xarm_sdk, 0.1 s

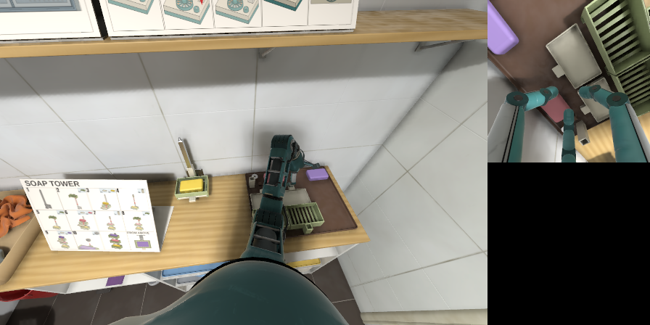R 592 -102 903, -4 -4 -100, -70 72 0, 40, tips 0 -29 152, 24 14 152, -25 14 152. Base. Head 10 49. Camera 107 13 1533, 65 11 -75, 17 -99 0
arm.set_servo_cartesian([592.1, -101.9, 903.5, 179.8, -3.3, -136.0])
arm.set_gripper_position(231)
arm.move_thumb(0.0, -28.5, 152.2)
arm.move_index(24.3, 14.0, 152.2)
arm.move_middle(-24.8, 14.3, 152.5)
base.move(0.0, 0.0, 0.0)
head.move(9.8, 48.7)

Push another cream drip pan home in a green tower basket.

arm.set_servo_cartesian([598.3, -133.2, 878.4, 178.4, -3.5, -133.9])
arm.set_gripper_position(232)
arm.move_thumb(0.0, -28.6, 152.2)
arm.move_index(24.4, 13.9, 152.2)
arm.move_middle(-24.0, 13.8, 152.9)
base.move(-0.1, 0.0, 0.0)
